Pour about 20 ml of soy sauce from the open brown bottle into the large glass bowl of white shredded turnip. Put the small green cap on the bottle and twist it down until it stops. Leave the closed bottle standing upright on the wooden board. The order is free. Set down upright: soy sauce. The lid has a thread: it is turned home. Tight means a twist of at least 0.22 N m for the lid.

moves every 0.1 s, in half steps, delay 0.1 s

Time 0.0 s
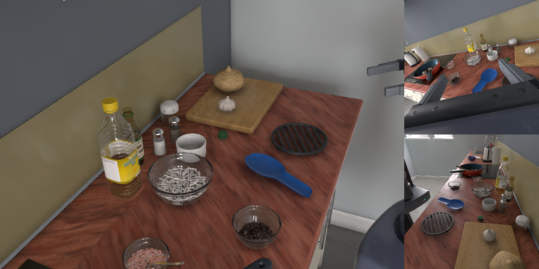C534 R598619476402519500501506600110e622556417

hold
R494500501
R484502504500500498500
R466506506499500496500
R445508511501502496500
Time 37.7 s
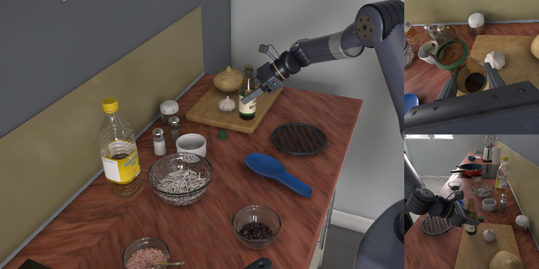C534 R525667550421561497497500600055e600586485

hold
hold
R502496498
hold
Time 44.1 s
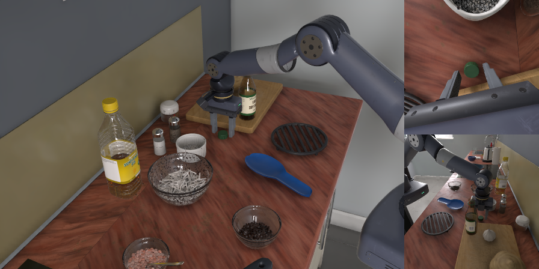C534 R509688530501600500412501547048e565592479

R502508500
R502510498
R502510500
R502510500500500502497
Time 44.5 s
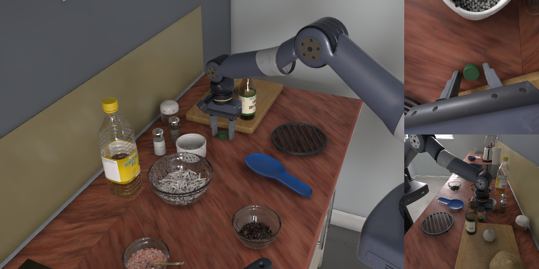C534 R509691530501600500412501547048e565593479

R502498500500500500500
hold
hold
hold
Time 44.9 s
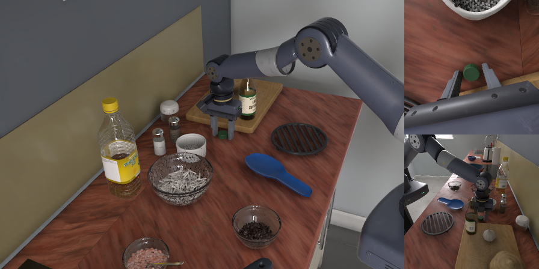C534 R509691530501600500412501547045e565593479

hold
hold
hold
hold
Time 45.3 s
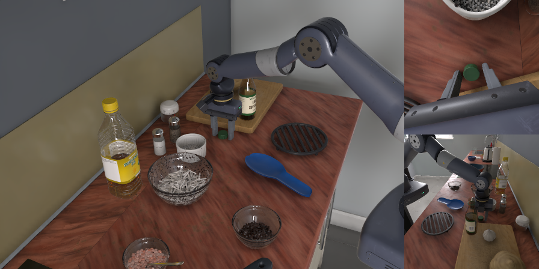C534 R509691530501600500412501547045e565593479

hold
hold
hold
R502496498500500500492
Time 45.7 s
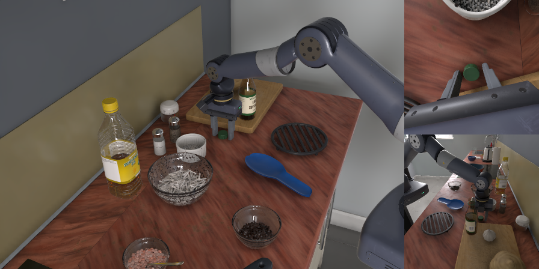C534 R509691530501600500412501547045e565593479

R502496498500500500460
R502496498500500502460
R502498498500500502466
hold
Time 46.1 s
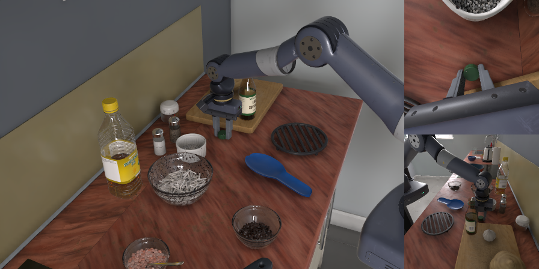C534 R509690530500600500412500547029e565592479

R502498500
hold
hold
R502486500
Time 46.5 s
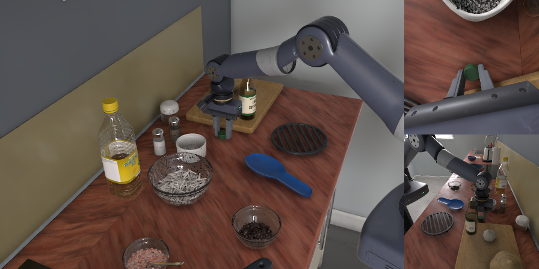C534 R509690530500600500412500547029e565592479

R502472500500496500500
R504450501500482500500
R507432503500464500500
R510420506500434500500
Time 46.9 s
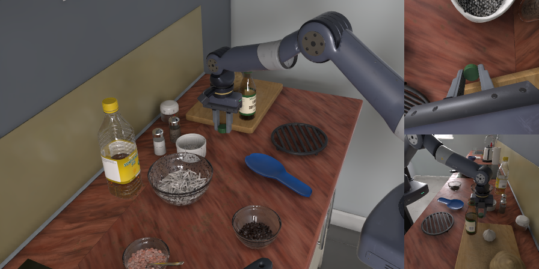C534 R509683530500600500408500539029e566589478

R512414508500406500500
R514414509500396500500
R514414509500392500500
R512420509500392500500
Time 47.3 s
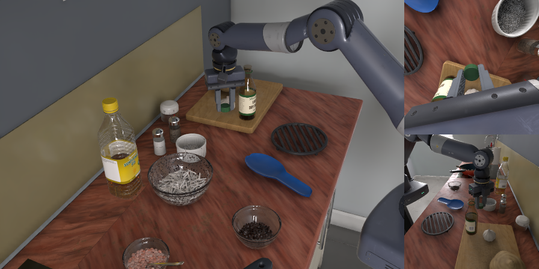C534 R511664532500600500404500471029e570582476

R510422510500392500500
R512424508500392500500
R512426508500392500500
R512428508500392500500
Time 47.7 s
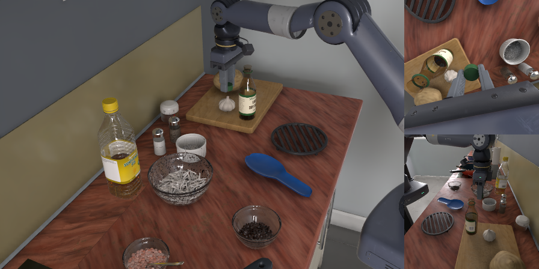C534 R513648534500600500454500411029e573578475

R514434509500392500500
R520444514500390500500
R523460519500394500500
R531476526500392500500
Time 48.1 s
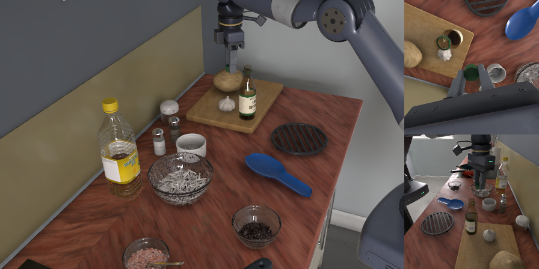C534 R516635537500600500533500405029e575577475

R536492531500392500500
R536500533500392502500
R536504531500392502500
R536504531502392500500
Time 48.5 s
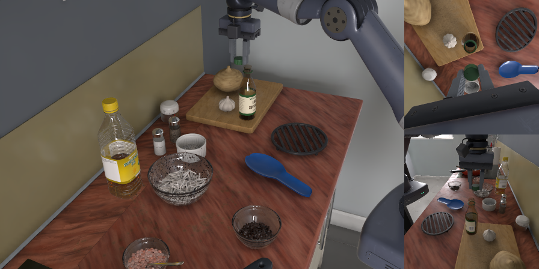C534 R523633544500600499591500459029e578578479

R533506529502396500500
R528504522500414500500
R520502514500440500500
R510500508500466502500
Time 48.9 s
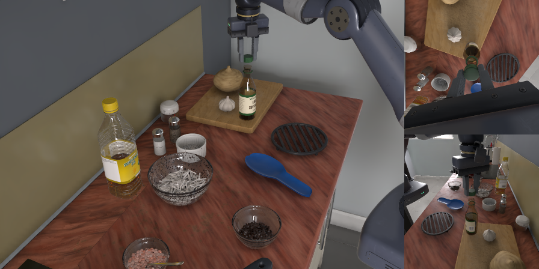C534 R529635549501600500597500526029e581578482

hold
hold
R502498498
hold
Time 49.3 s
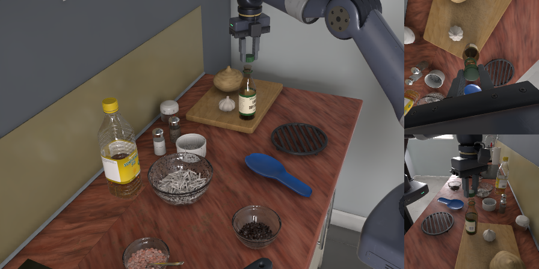C534 R530635550500600500594500535029e581579482

hold
R502502500
R500504500
R500506500
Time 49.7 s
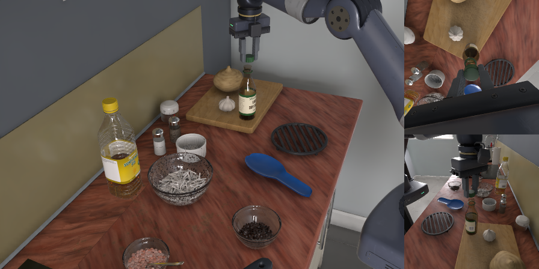C534 R530635550500600500594500535029e581578482

R500508498
R500510498
R500508498
R502508500
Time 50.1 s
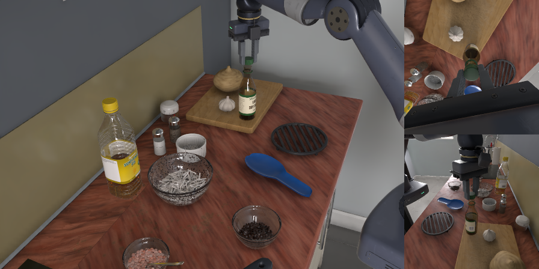C534 R529637550500600500594500535029e581579482

R502510500
R502510500
R502510500
R502508498
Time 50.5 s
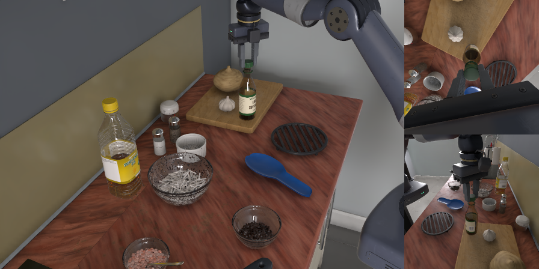C534 R529640550500600500594500535029e581579483

R502512498
R502498500
hold
hold
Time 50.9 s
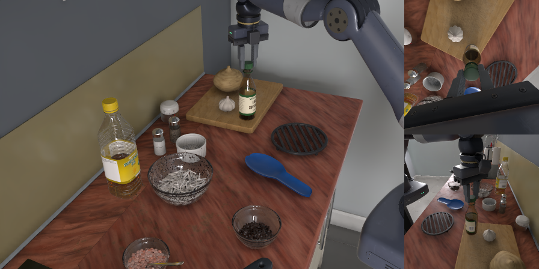C534 R529640551500600500594500535029e581579483

hold
hold
hold
hold
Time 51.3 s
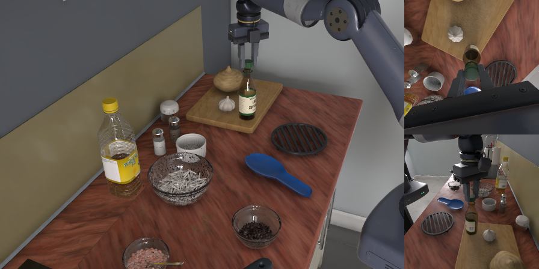C534 R529640551500600500594500535029e581579483

R500498500491500496500
R499496504484500493500
R501500504482500494500
R505500497487500495500
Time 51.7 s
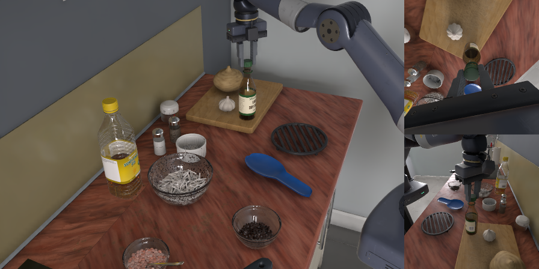C534 R529639551503600493594500535029e578587487

R506500492
R506498490
R506498490
R503500493
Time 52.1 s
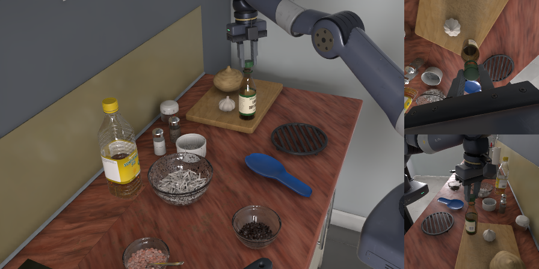C534 R530639550505599488594500535029e577593490

R502502498507500503500
R502500500513500505500
R503498497516500507500
R502502500516500507500
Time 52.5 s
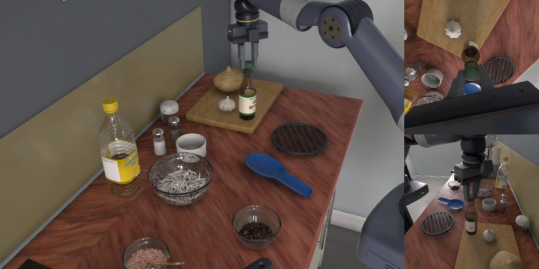C534 R530640550502600494594500535029e579585486

R500504502513500505500
R500504502509500504500
R500506500
R502508500
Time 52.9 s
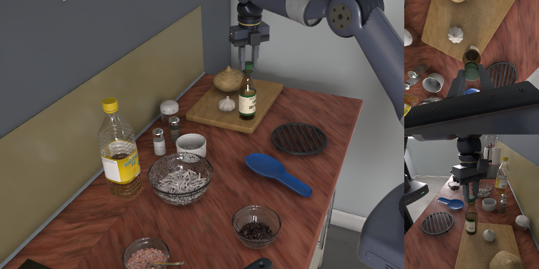C534 R530641550499600502594500535029e582577481

R502508500
R502508500
R502498500
hold
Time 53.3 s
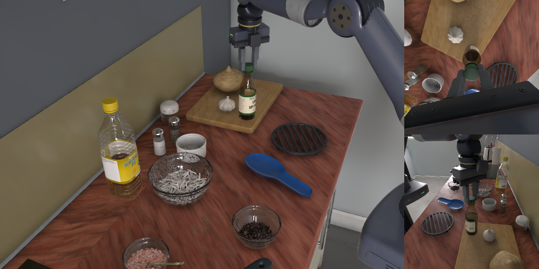C534 R530642550499600502594500535029e582577481

hold
hold
hold
hold
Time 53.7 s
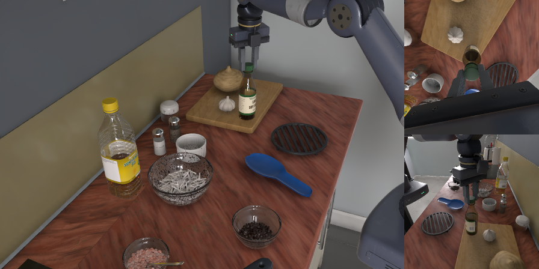C534 R530642550499600502594500535029e582577481

hold
R502502498502510500500
R502508498500528500500
R502514500500552502500
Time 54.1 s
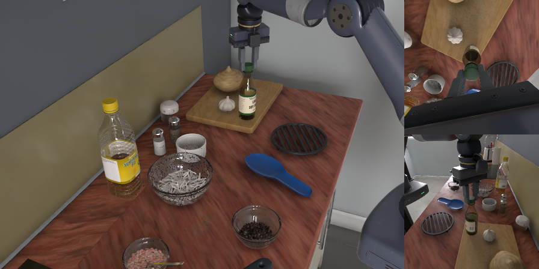C534 R530642550499600503595500530029e582577481

R502518500498576502500
R502524500498592502500
R500530500498594502500
R500536500498594502500
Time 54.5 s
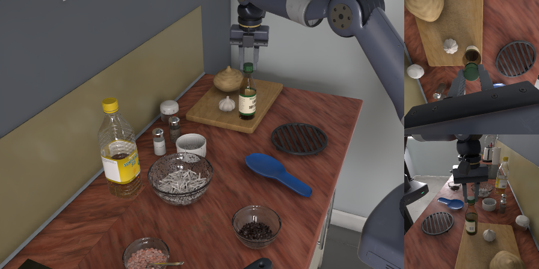C534 R530642550499600503596502473029e582577481

R500540500498594502500
R500542500498596502500
R500544500498598502500
R500544500497594503500
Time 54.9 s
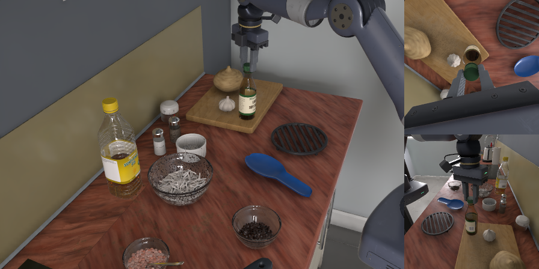C534 R530642550499600504556504417029e582577481

R500544500497596503500
R500546502497596503500
R500546500497596503500
R500546500496596501500
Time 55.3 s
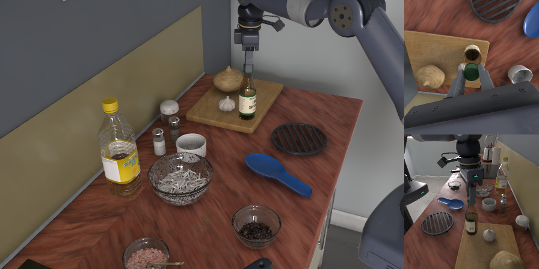C534 R530642550498600504497504400029e582577481

R500546500496596501500
R500548500496594501500
R502548500496594501500
R502548498496596501500
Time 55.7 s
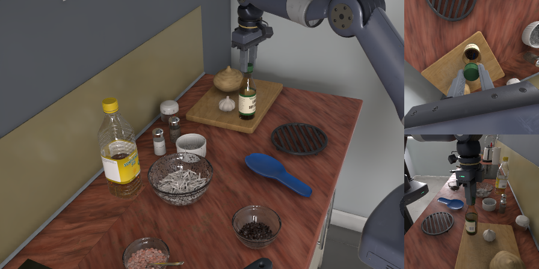C534 R529642550498600504426502432029e582577481

R502548498494596501500
R502548498495594503500
R502548498495596503500
R502548498495596503500
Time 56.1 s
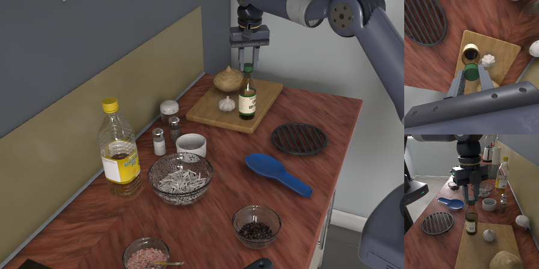C534 R530643550498600505400499497029e581577481

R502548498495594503500
R502548498495596503500
R500548498495596503500
R498546498495582503500
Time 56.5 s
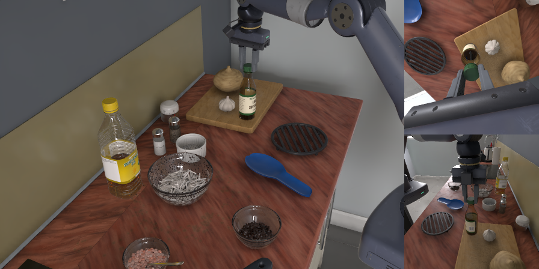C534 R530643550499600505422496562029e582577481

R498546500495546503500
R500546500
hold
hold
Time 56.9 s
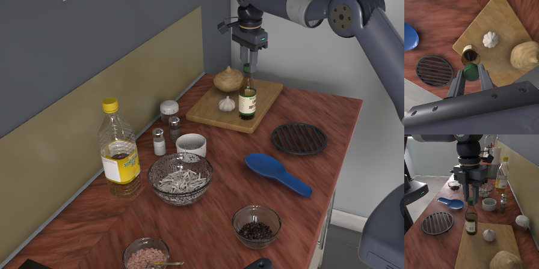C534 R530643550499600504443496582029e581577481

R498554500498516500500
R498560500496534501500
R500562500496556501500
R502562500496574501500
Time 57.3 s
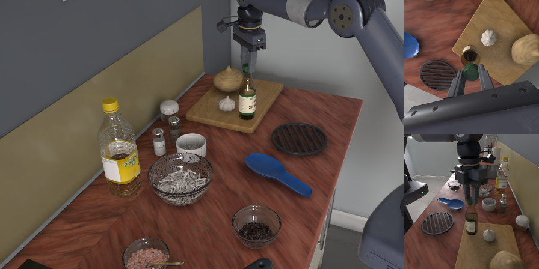C534 R529643550498600504453495588029e581577481

R502560500496582501500
R498560498494580501500
R498560500496552501500
R498560500
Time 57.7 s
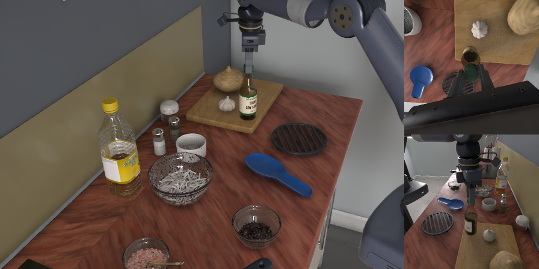C534 R530643550498600504512496599029e581577481

R498560500498506498500
hold
hold
hold
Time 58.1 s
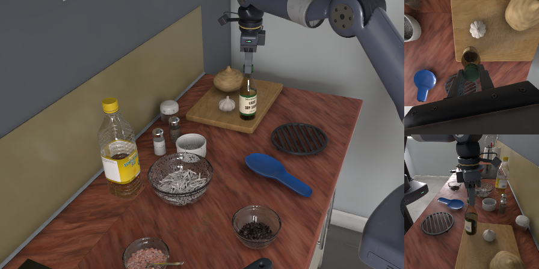C534 R530643550498600504515496599029e581577481

R500556500
R500548500
R500538500
R500528500
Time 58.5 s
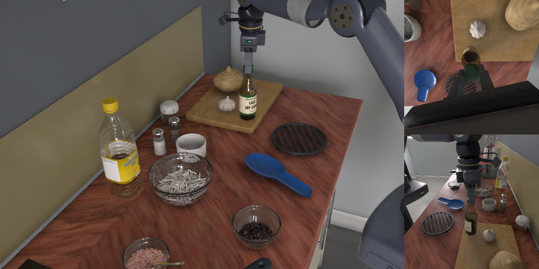C534 R530643550498600504515496599029e582577481

R500518500
R500510500
R500508498
R502508498
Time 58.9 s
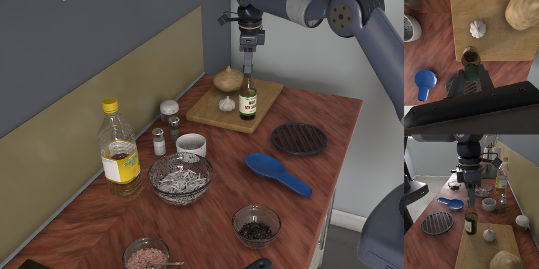C534 R530643550499600503516497599029e582577481

hold
hold
hold
R502498500500500500521
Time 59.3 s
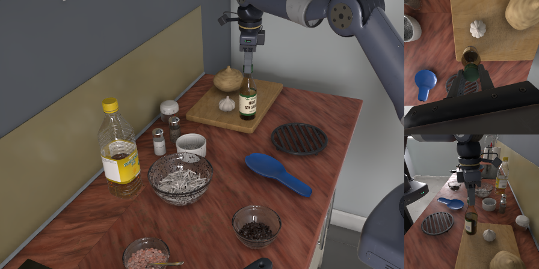C534 R530643550499600503516497599029e582577481

hold
hold
R502500498
hold
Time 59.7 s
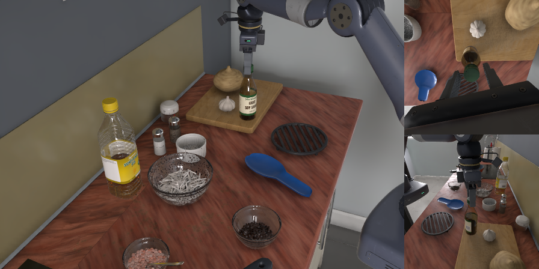C534 R530643550499600503516497599050e582577481

hold
R502496500
R502490500
R503474497
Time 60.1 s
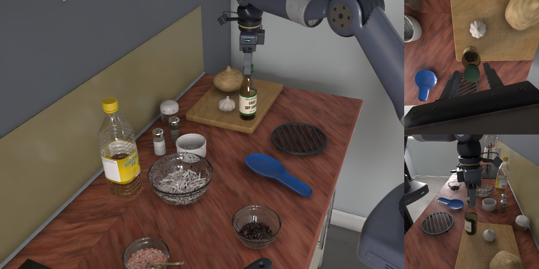C534 R530642550499600503516497599050e582576481

R505452493502498502500
R509444488507494505512
R516454480516488509500
R523468474524484513520
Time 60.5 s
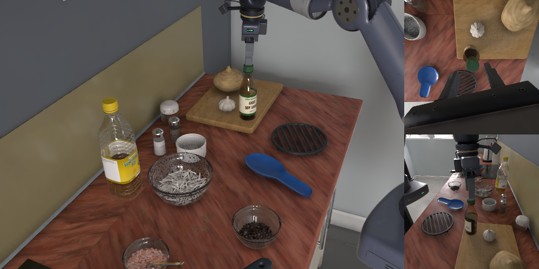C534 R531633549496600507513493599057e584572478

R526476469528482514500
R525480467528482516514
R523480468528482516500
R522482470525482513508
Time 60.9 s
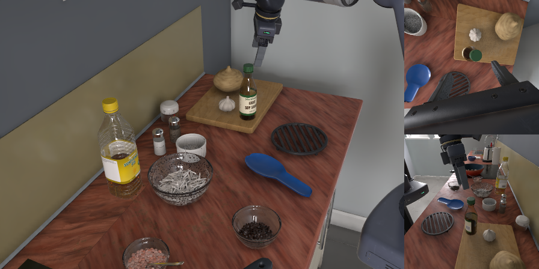C534 R535628543485596524503476597082e595556463

R517486478521486510500
R513490485512492508500
R506494492505496505500
hold
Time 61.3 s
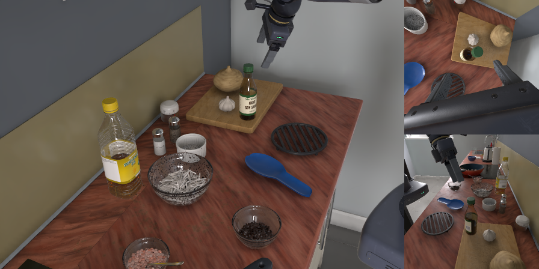C534 R539625538474589536495461592090e603548452

hold
hold
hold
R502500500
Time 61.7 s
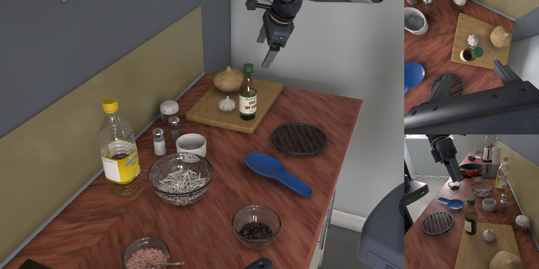C534 R538625538473589536495461592090e603548452

R500502500
hold
hold
hold
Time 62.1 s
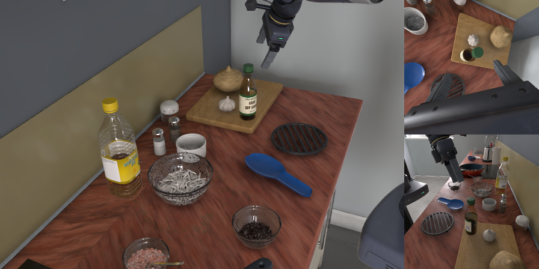C534 R538625538473589536495461592090e603548452

hold
hold
hold
hold
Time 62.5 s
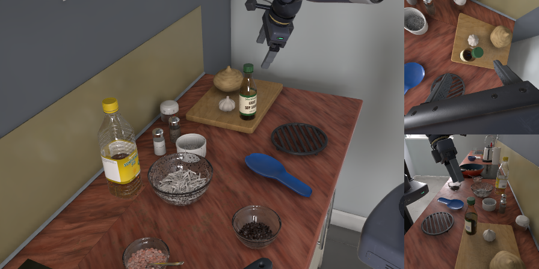C534 R538625538473589536495461592090e603548452

hold
hold
hold
hold
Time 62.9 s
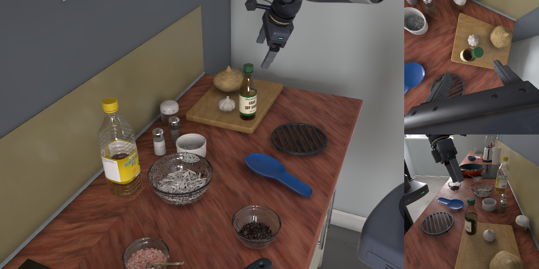C534 R538625538473589536495461592090e603548452

hold
hold
hold
hold
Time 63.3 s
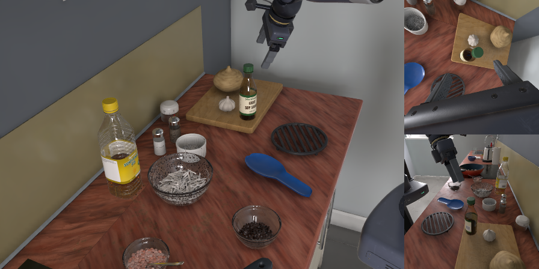C534 R538625538473589536495461592090e603548452

hold
hold
hold
hold
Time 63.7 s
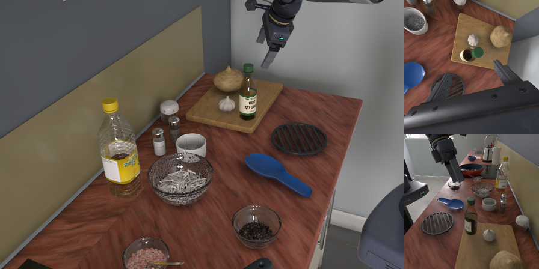C534 R538625538473589536495461592090e603548452

done
